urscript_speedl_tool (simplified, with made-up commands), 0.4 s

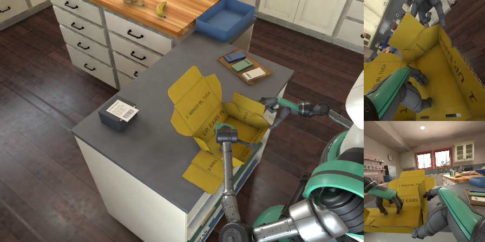R 335 933 821, -79 55 -28, -57 -46 68, 88, tips 15 -5 124, 24 98 126, 6 98 125, -10 40 66, -21 39 60. L 163 993 729, -16 98 8, -33 3 -94, 40, tips 15 -20 124, 24 -75 125, 6 -74 125, -10 -40 66, -21 -39 60. Base. Camera 1871, 0 76 65, 100 0 0

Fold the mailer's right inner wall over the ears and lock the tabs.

right: speedl(in_tool([0.004, 0.061, 0.038, 0.02, -0.05, -0.05]), a=5)
right: rq_move(13)
right: set_thumb([0.000, -0.003, 0.001])
right: set_index([-0.001, 0.006, 0.000])
right: set_middle([0.000, 0.003, 0.000])
right: set_ring([0.000, 0.000, 0.000])
right: set_little([0.000, 0.000, 0.000])
left: speedl(in_tool([0.000, 0.000, 0.000, 0.00, 0.00, 0.00]), a=5)
left: rq_move(144)
left: set_thumb([0.000, 0.000, 0.000])
left: set_index([0.000, 0.000, 0.000])
left: set_middle([0.000, 0.000, 0.000])
left: set_ring([0.000, 0.000, 0.000])
left: set_little([0.000, 0.000, 0.000])
set_base([0.000, 0.000, 0.000])
